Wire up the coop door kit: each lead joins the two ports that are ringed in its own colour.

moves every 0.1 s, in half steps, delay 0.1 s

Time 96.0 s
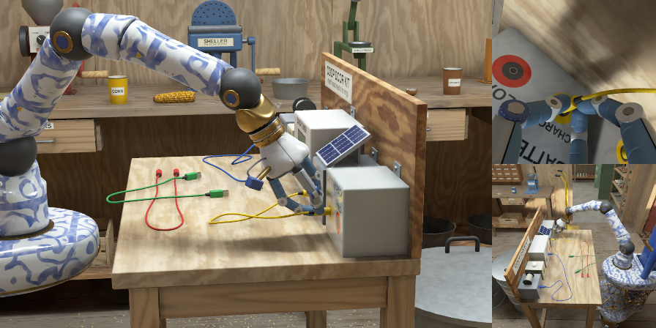C514 R532610600552585506470512595006t500488645i508508644m498509642e426534622

hold
hold
R510502502t500522487i476483480m518482483
R504500502t500519489i479484484m515484486
R501500502t500517491i481486486m512485488
R498500501t500516492i483487488m511487490
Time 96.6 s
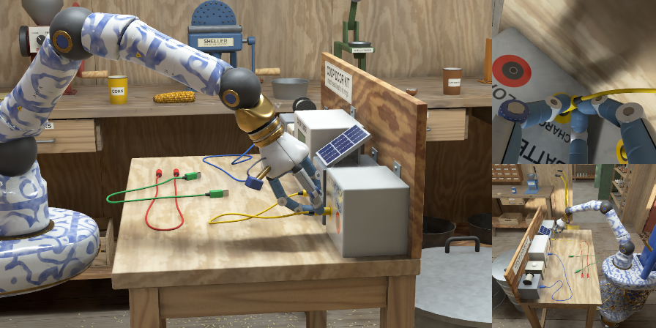C514 R532610600552585506470512595006t500487645i508508644m497508643e426534622

R498500501t500515492i485488489m510487491
Rt500515493i486488490m509488492
Ri486489490m509489492
Rt500514493i487489491m508489493
hold
Rt500510495i492492495m503492496
Rt500508496i495494496m502495498
Rt500504498i498496499m498497500
Rt500498499i505500500m492501502
Rt500493500i510502502m487504503
Rt500493500i511503502m487504503
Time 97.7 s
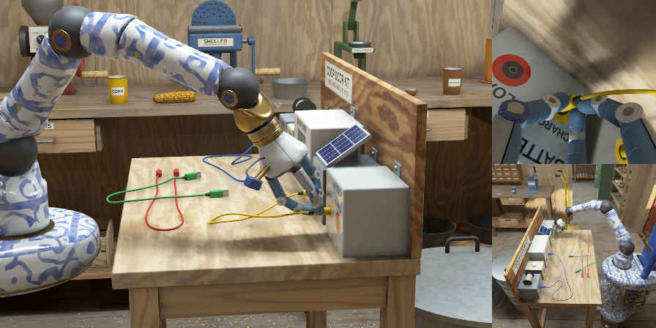C514 R532610601553585506470512595010t500484646i509508644m492507644e425533622

R499500498t500493501i511503502
Rt500498501i509502502m496501501
hold
Rt500501500
R496496501
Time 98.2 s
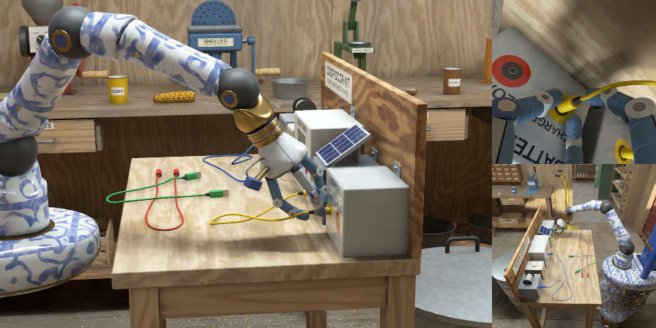C514 R532610600553585506470512595029t500478647i521511647m482511646e425533622

R491492502t500501500i499500500
R488482505500500503500i498499500
R486470509499500508500i497499500
R473456527498500520500
R460448549499500530500
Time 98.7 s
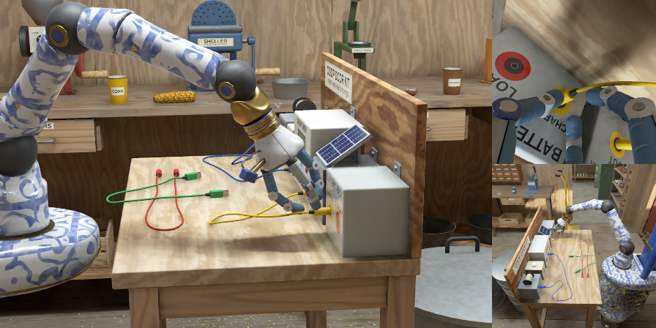C514 R529606601550586506470511595027t500479647i520511647m482511647e424531624

R451454566498500533500i499500499
R446466579500500531500
R444476583499502527500
R444484586499502521500
R443492588503500513500
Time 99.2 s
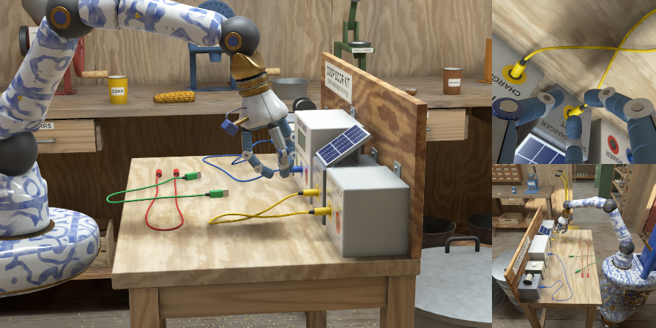C514 R515596619526596504469505595026t500479647i518510646m482511647e421524636

R443498588
R443502588503500503500
R445506590
R445510587
R445516587501500502500
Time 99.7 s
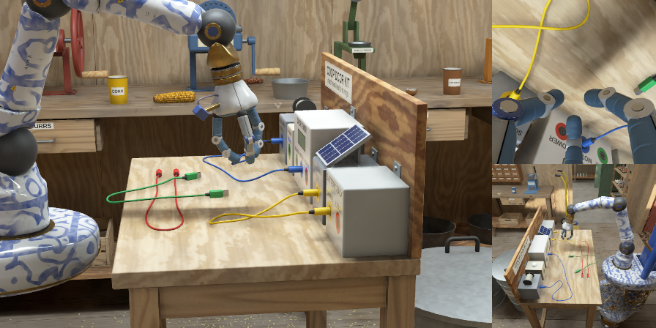C514 R498596646521598505469502595026t500479647i518511646m482511647e405515650

R447522586
R451530582
R459536570
R468540555
R480536532
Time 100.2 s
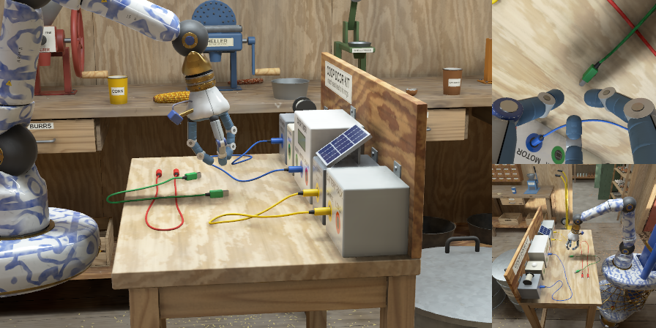C514 R485603666520598504469502595026t500479647i518511646m482511647e397512656

R492526512
R498514504
hold
hold
hold
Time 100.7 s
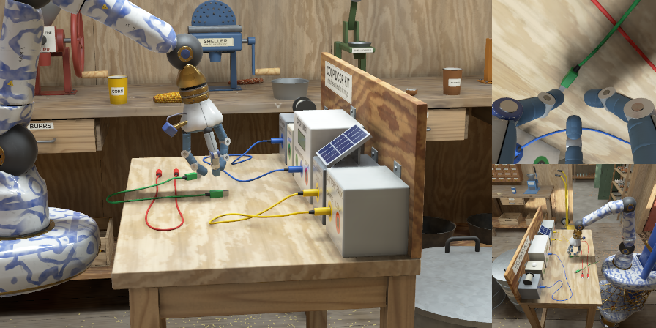C514 R483609671520598505469502595026t500479647i518511646m482511647e398512657

hold
R501512494t500498500i501501500m499501500
R500528490
R501544489
R500552490500498500500
R499544496
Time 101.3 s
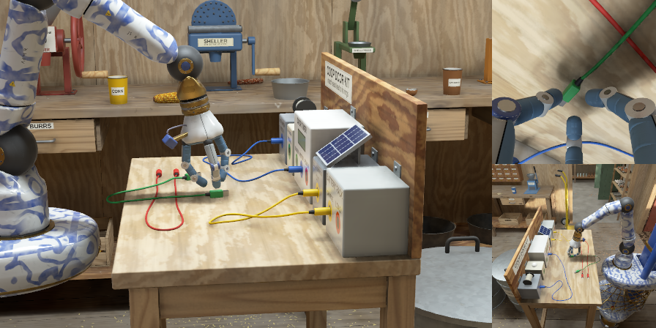C514 R483618668520598505469501595029t500477647i519511646m481511647e402513655

R499528498
R500512500
Rt500502500i502500502m501499500
R503508500t500509497i495496499m510494496
Rt500516493i486491493m520488489
Rt500522489i479487487m526485483
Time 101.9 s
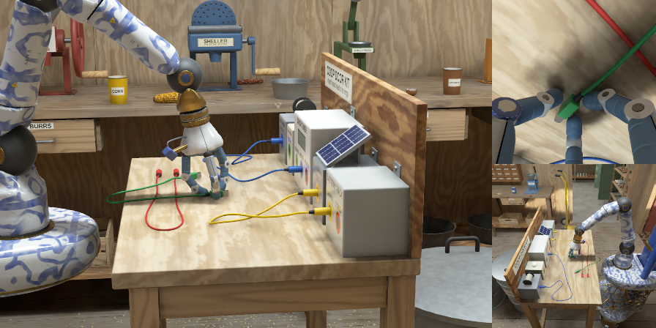C514 R483621668520598505468502595019t500482645i513509643m485509645e404514655

Rm519488487
R498504501i485488490m512490492
R498506501m508489493
R500508503i485489490m512489491
Rm513489490
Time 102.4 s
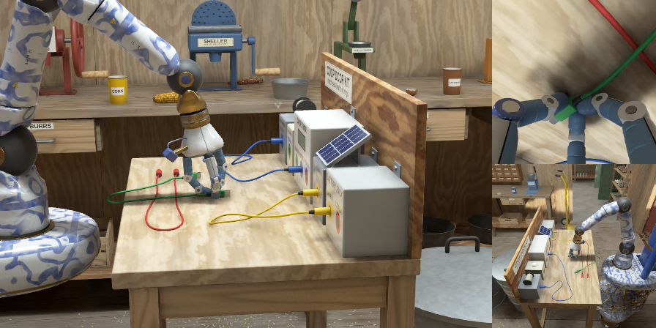C514 R483621668520598505468502595007t500485644i508507642m495507641e404514655

R500510503
hold
hold
R498506501
R498500501
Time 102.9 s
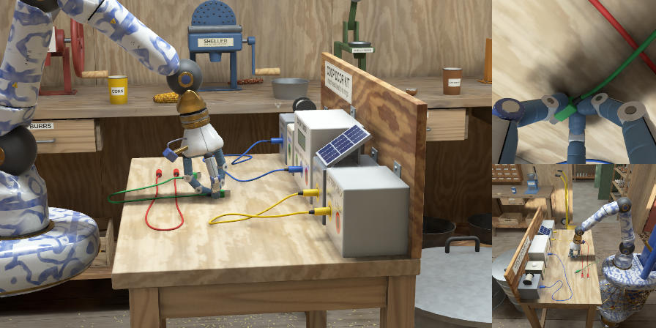C514 R483621668521598504468502595007t500485644i508507642m495507641e404514655

R500488503
R498472501
R500462500t500512495i491492494m507492495
R500462500i492493495m506493496
R500470500
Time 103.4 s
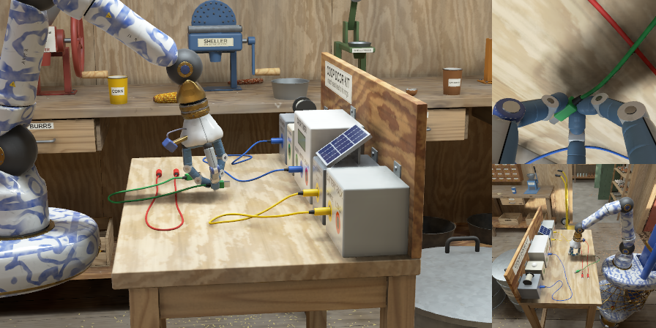C514 R483614668520598505468502595007t500484645i508507642m495507642e400513656

R500480500
R500488500
hold
hold
hold
R509490508
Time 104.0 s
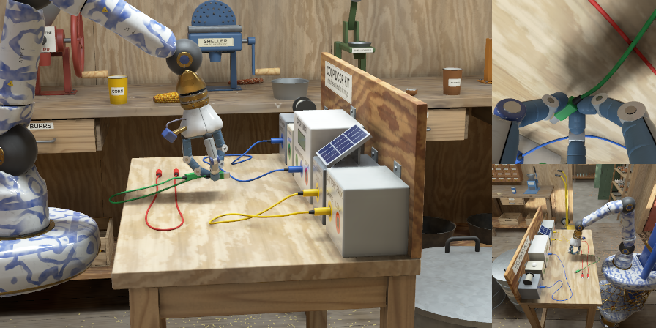C514 R483611668520598505468501595008t500484645i509507643m495507642e398512656

R519480520
R540482539497502500500
R559490555493504498500
R557498554476502494500t500513493i490492493m508492494
R543502542460500489500t500515492i488490491m510491492
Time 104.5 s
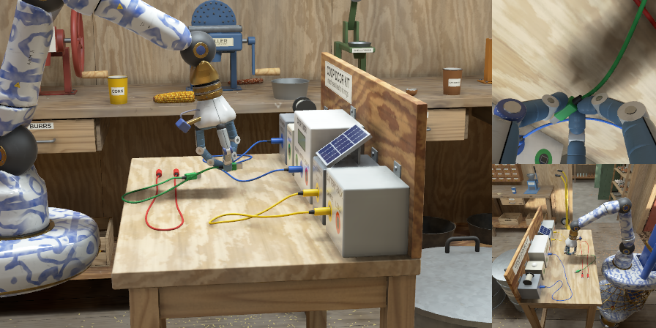C514 R491608676520598502470504595008t500484645i509507643m495507642e406515656

R532504536449500485500t500517491i485489489m512489490
R530506533443498485500t500518490i484489488m513489489
R527508530440498485500
R526508525438498484500i485489489
R525510524436496486500
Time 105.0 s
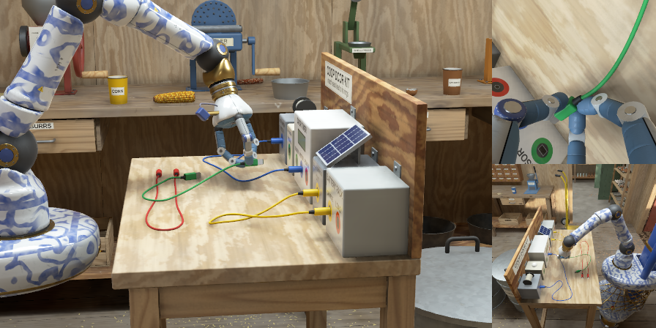C514 R502609685532583454472555579007t500485645i508507642m495507642e423524674

R525512521437494487500
R524512519437494487500
R524512519437494487500
R524514516439492489500
R523516512443492490500
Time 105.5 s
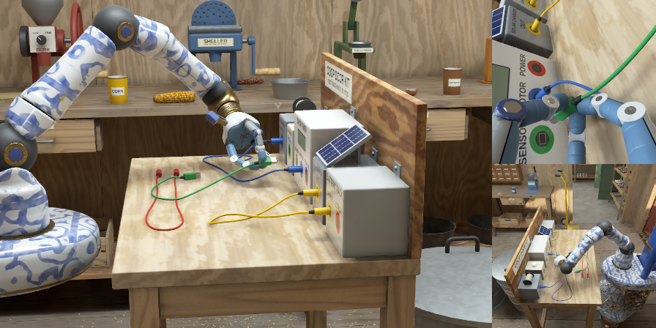C514 R509611690542545421477589539007t500485645i508507642m495507642e433538692

R520514509450494492500
R518514506458494493500
R513510503471496496500
R508506501483498498500
Rt500512494i491492494m507492494
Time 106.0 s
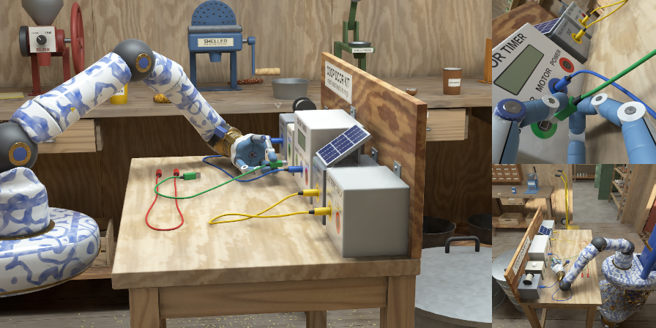C514 R515613692549505413483598496007t500485645i508507642m495507642e439557706

Ri492492495m506492495
R500500500499498498500
Ri492492494
hold
Rt500514493i489491492m509491493
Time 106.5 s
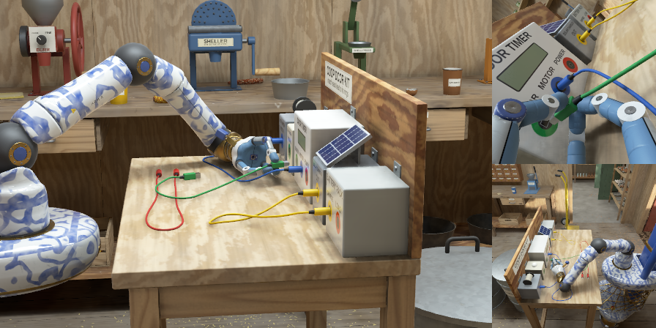C514 R515613692550503413483598494008t500485645i508508643m495507642e439557706

R504498502500502500500t500512494i492492494m506493495
R508494504500506500500
R510494502
R510494502499504498500
R510496502
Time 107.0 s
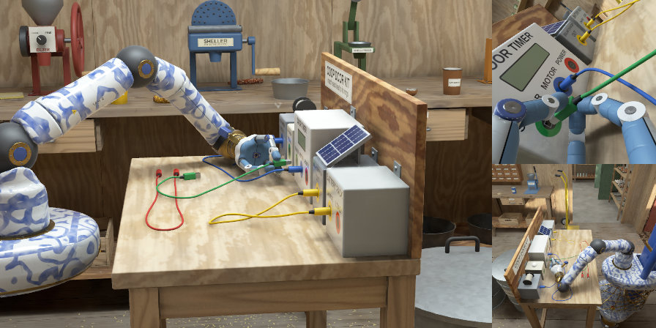C514 R517612693547503412483598495008t500485645i508507643m495507642e440560707

R508500501
R504502499500500500500
R504502499
R504500499
R503500497
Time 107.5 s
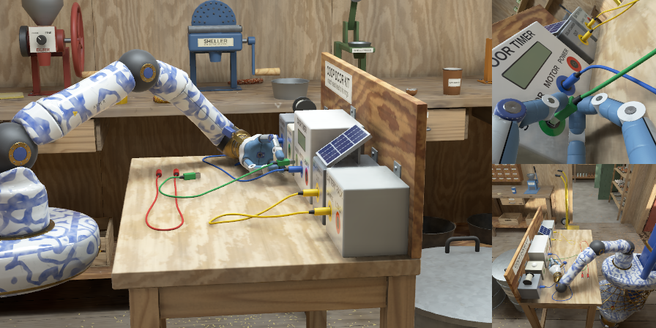C514 R519612693546503411483598495008t500485645i508507643m495507642e441561707

R503502497
R503502500
R503500503
R499498506
R499498506500494500500
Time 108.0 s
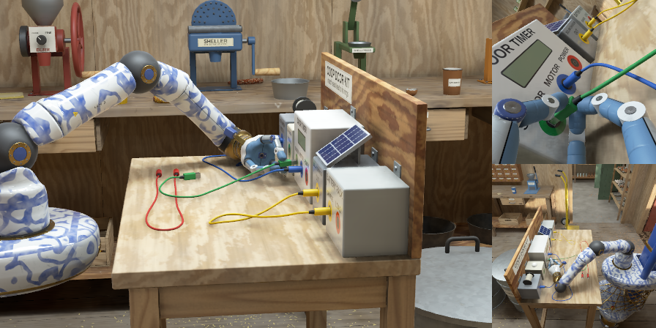C514 R519613693546503411483598495008t500485645i508507643m495507642e441562707

R499498506500486500500
R498498504500482500500
R498498504502478499500
R500498503502476499500t500513493i490492493m507492494
R500498500500478500500
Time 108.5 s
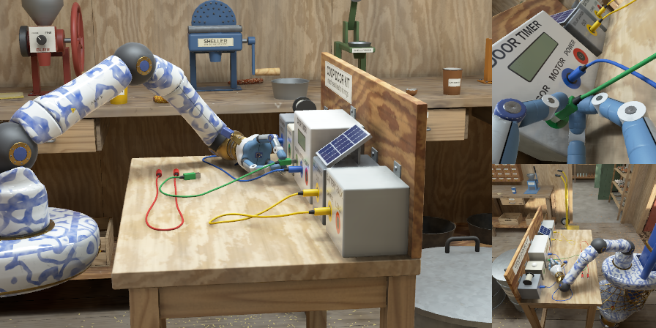C514 R519612694557503418484598493008t500484645i509508643m495507642e438556706

R501500502500486500500t500515492i487490491m509491492
R501500502500494500500t500517490i485489489m512489490
Rt500518490i484488489m513489490
hold
Ri484488488m512489490
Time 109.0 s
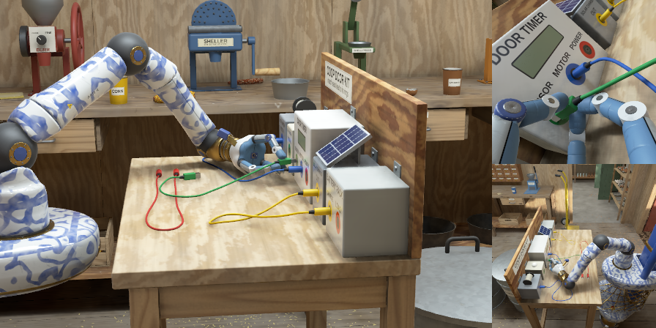C514 R519612694566503425485599491007t500485645i509508643m496507641e436552705

hold
hold
R500500503
R496500501
R492500499
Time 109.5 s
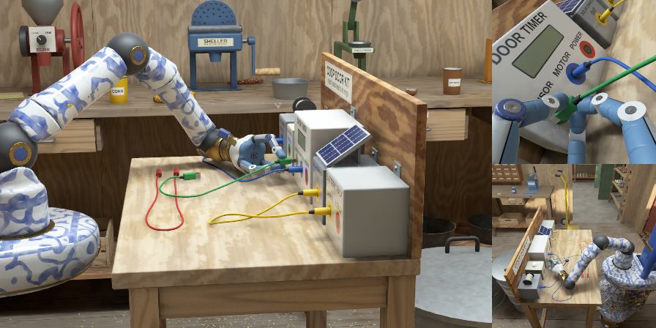C514 R519612695566503425485599491007t500485645i508507642m496507642e435551705

R490500498t500513493i491493494m505492495
R492500499t500512494m505493496
R492498499
R494498499
R497500500
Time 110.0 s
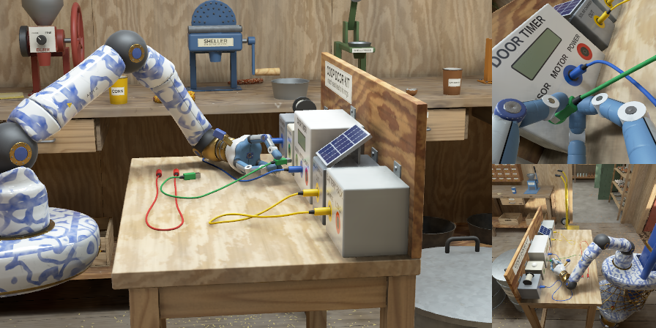C514 R517612694566503425485599491007t500485645i508508643m495507642e435550705

hold
hold
R499500498500506500500
R499500498500512500500
R499500496502516499500
R498500494502520499500
